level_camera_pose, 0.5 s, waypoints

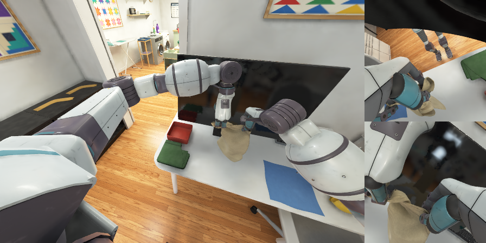R 320 446 431, 3 99 14, 25 -14 96, 0, tips 26 54 150, 31 73 155, 6 65 151. L 194 438 478, 15 91 38, 4 -39 92, 0, tips 25 -58 150, 31 -76 156, 6 -62 150. Base. Head 25 43. Camera 1080, 0 68 73, 100 0 0
R580611358503599514525486596000t500500500i500500500m500500500 L548609369515591538504461592000t500500500i500500500m500500500 B500500500 E500500

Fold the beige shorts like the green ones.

R582610358504599514526486595000t499523489i498477490m501496498 L547609370513591539506460591000t501477488i498528488m500502499
